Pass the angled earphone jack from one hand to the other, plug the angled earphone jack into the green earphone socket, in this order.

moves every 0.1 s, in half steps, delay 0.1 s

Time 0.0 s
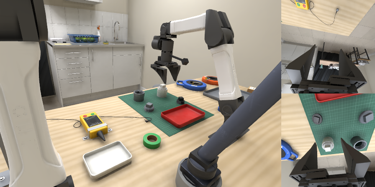C523 R542563439502600497418500442075 L419521356473588538418500442075

hold
R492500491 L511502509497514503500
R477498478500502500500 L529504520494534508500
R461498463500504500500 L540506526491548511500
R450496451503504500460 L544508528490556512500
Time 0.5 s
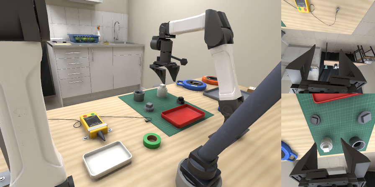C523 R539564437502600497418500443075 L422521358476589540411496455075

R449496444503506500460 L540510526490558512500
R449496441503506500460 L537512526489558515500
R449496438501506501468 L533512524489556515500
R449498435501506501500 L530512524489558515500
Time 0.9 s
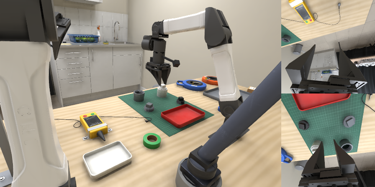C523 R528563426502600498416500446021 L430523363483590541401485493075

R453500434503506500500 L525512521491558514500
R458502433503506500500 L523514522492558515500
R461502430501506501500 L523516522492558515500
R462504429501506501500 L523516522492558515500
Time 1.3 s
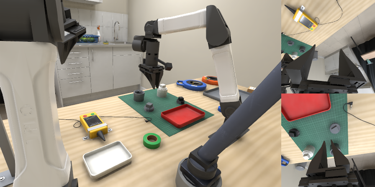C523 R519564413501600499414501449017 L435526367490591541408476532075

R464506428501506501500 L522516521492558515500
R467510428501506501500 L522518521492558515500
R471512426501506501500 L522520524492558515500
R474516427501506501500 L522518524494558514500
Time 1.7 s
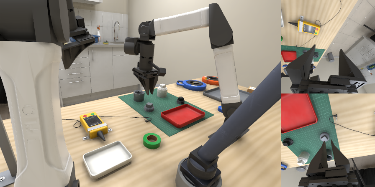C523 R512566399500600499412500453017 L439529372496592538431470566075

R482528438 L522520524495558513500
R491544457 L522524524494558511500
R498550477501502499500 L523526522494558511500
R499548490 L526524522495560513500
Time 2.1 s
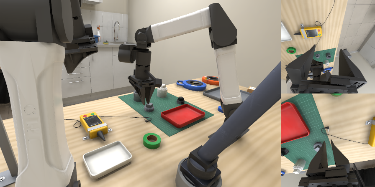C523 R509573388500600500411500455017 L443533376503594535464469588075

R500542497 L526526522497560511500
R501538499 L526526522497560511500
R501528499 L520520517498544507500
L511512509498524504500
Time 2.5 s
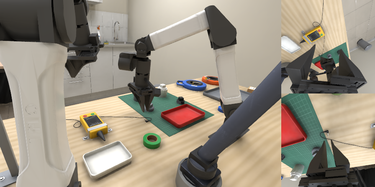C523 R509580387499600500411500455017 L448538380508595530504469595075

hold
hold
hold
R503522500497506500500
R504542499494510500500
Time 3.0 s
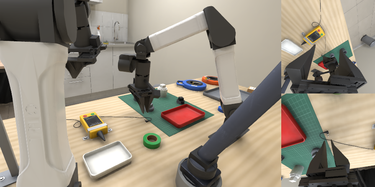C523 R509580387500600500411500455017 L448538381509595530510470595075

R504548496
R501542499
R500532503500502500500
R501526504
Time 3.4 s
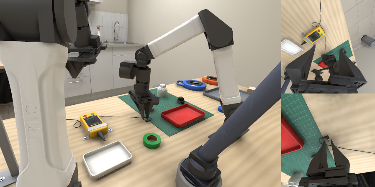C523 R509588387499600498409498458017 L448538381509595530510470595075

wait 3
R501520501
hold
hold
R501520501500502500482
hold
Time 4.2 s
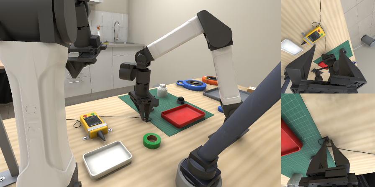C523 R509589387499600498409498459015 L448538381509595530510470595075

hold
hold
R499500501 L508502500500502500500
R500474500 L520496501500506500500
R496450496492508500500 L534490502499510499500
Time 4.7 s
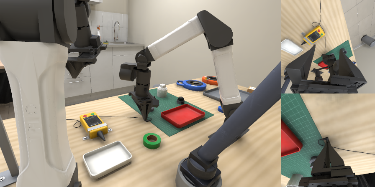C523 R509589387499600498409498459002 L449538381509595529510470595075

R487434482477516502500 L544482501500514500500
R477432469464524503500 L552478501500516500460
R472444463456530505500 L558480498500518500460
R469458463452534503500 L561480496501520499460
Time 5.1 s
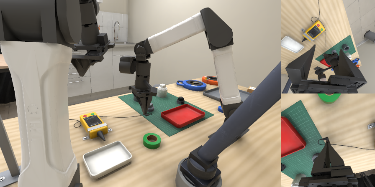C523 R508579384499599484406494468002 L457536381512595528518470594066

R468464467452534501500 L563482494501520499475
R467464473450534499500 L564480493501520499500
R464460479452534501500 L566482492503522500500
R462458486450532499500 L564484490503522500500
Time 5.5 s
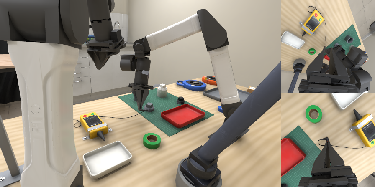C523 R502571377491588454401486494002 L469533380516595526530470591018

R459454494450532499500 L563488489503520500500
R460456504450532499500 L553496493501516499500
R463456510450532499500 L536510497501510499500
R462456515449532498500 L520522504
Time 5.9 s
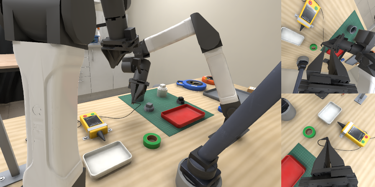C523 R495562375478569431403489519002 L481531379520595525541469585018

R464454522448530496500 L511530506
R465454530449530498500 L505528506
R466456537452528498500 L501522504
R473466533460522498500 L500514503
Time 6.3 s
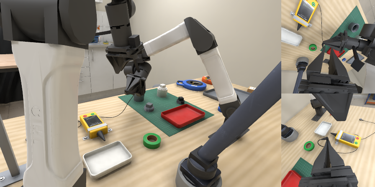C523 R488553379464543417409501541002 L483536380520595525543468585018

R483484520
hold
hold
hold
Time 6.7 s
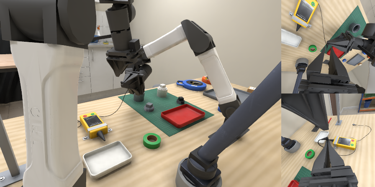C523 R485549382456529415413510548002 L483538380520595525543469585018

hold
L506508497509490495500
L510520496515480489500
L511528498513482491500
L510530505510488493500
L508526509
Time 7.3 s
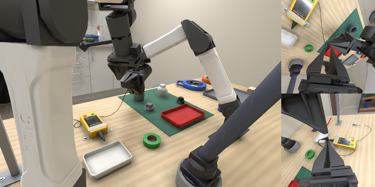C523 R485549382456529415413510548002 L485542380522592533533461586018

L505520506
L503510503
hold
hold
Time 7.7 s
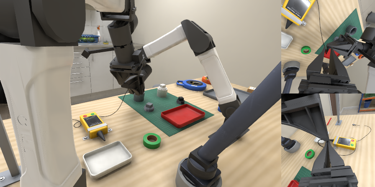C523 R485549382456529415413509548002 L486546381523591536531459586018

hold
hold
L500500500500500500482
hold
hold
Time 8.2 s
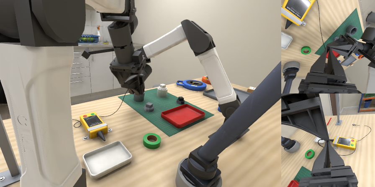C523 R485549382456529415413509548002 L486546381523591536531459586007

L501500499
R498500504497502500516
hold
hold
hold
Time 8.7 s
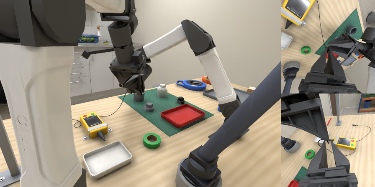C523 R485549383456528415413509548018 L486546381523591536531459586006

R502500509
R511496517499500499500
R513492532500500500500 L494502500497496500500
R513494547505502506500 L484508504493490501500
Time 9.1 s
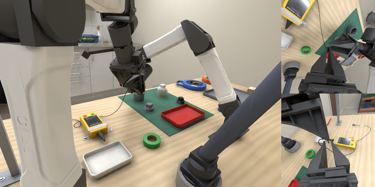C523 R486548384456528415413510548018 L486546381523591536531459586006

R513496561508506512500 L469520507484478504500
R512500570511512515500 L444534513477466505500
R512504576512514513540 L427544512471456507500
R515506576509516510540 L420550508470452509500
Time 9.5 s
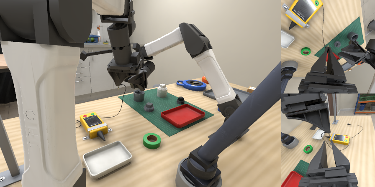C523 R488547393452529417414504551018 L482549382518593531523465591006

R517504572508514509540 L422554501470452509500
R518502562507514505520 L422560498470454509500
R516502553506512503500 L428564498471458507500
R516504542501510501500 L443562497478466506500
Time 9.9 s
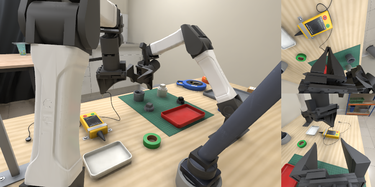C523 R491548409441531425420494560075 L465560383504599513490487599006

R514502533501508501500 L463554495486478505500
R511502527500508500500 L480544496
R508502520 L492534497496496501500
L497520497
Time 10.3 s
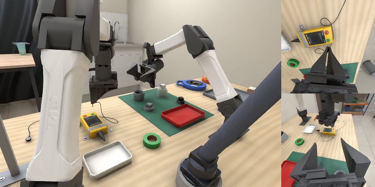C523 R494548415436531429424493565075 L457571383500600503474497597006

hold
hold
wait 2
L497516500
L496524498499500499500
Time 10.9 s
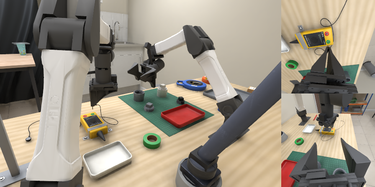C523 R494548416436531430425493566075 L457573383500600503474498597006

L496526498
L496522498
hold
hold
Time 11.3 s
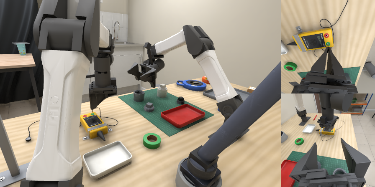C523 R494548416436531430425493566075 L456576383501600502474498596006

hold
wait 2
L497506500497500500500
L497510500
L500516500499500499500
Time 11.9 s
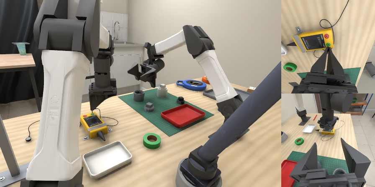C523 R494548416436531430425493566075 L456577383501600501474499596006

L503518497497500497500
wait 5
L501510499497500500500
L501512499500500500500
L503522494497500500500
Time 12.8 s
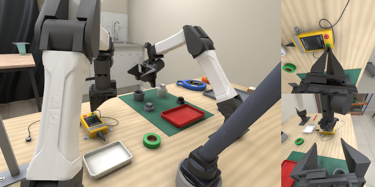C523 R494548416436531430425493566075 L457579383501600502474499597006

L506536489492500497500
L509550483489500494500
L515564478483500491500
L517576468479498489500
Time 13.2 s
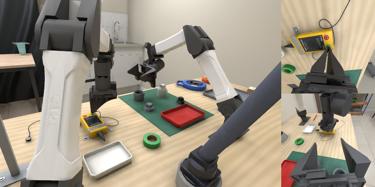C523 R494548416436531430425493566075 L457581383501600502474499597006

L524586461475500488500
L523588460474500486500
L520576463477498486500
L512552475483498491500
L508526488490500495500
L503506497497502500500
L498492504503500503500
L494488505
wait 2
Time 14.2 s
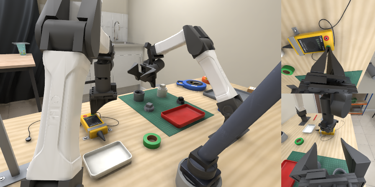C523 R494548416436531430425493566075 L456581383500600502473498596006

L498490507504502502500
hold
L497490506
hold
hold
L500496503501500501500
L501502501500500500512
L499502501
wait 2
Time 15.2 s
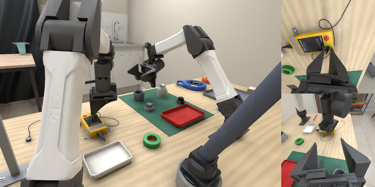C523 R494548416436531430425493566075 L457581383501600502473498596018

L500500500
L500488500
L500474500500500500540
L499454501500500500540
L501440501500502500540
L501438501503500500527
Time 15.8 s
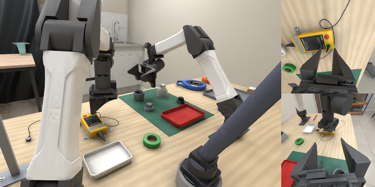C523 R494548416436531430425493566075 L457577383501600501473499596048

L500446500503500500500
L500454500
L500462500
L503476500
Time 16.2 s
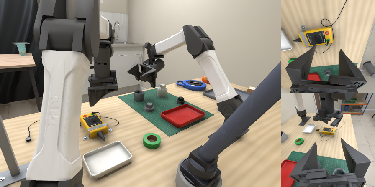C523 R494548416436531430425493566075 L456567383501600501473499596075

L500490500500500500500
hold
hold
hold
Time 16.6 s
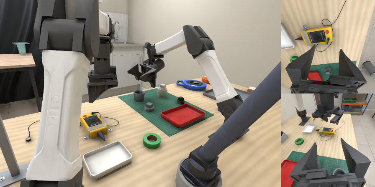C523 R494548416436531430425493566075 L457564383501600501474499596075

hold
hold
hold
hold
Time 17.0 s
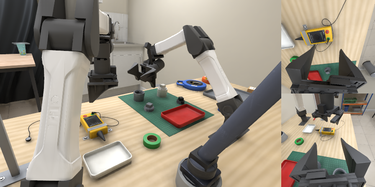C523 R494548416436531430425493566075 L457564383501600502474499596075

hold
hold
hold
hold
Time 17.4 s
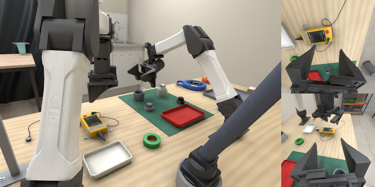C523 R494548416436531430425493566075 L457564383501600502474499596075

done
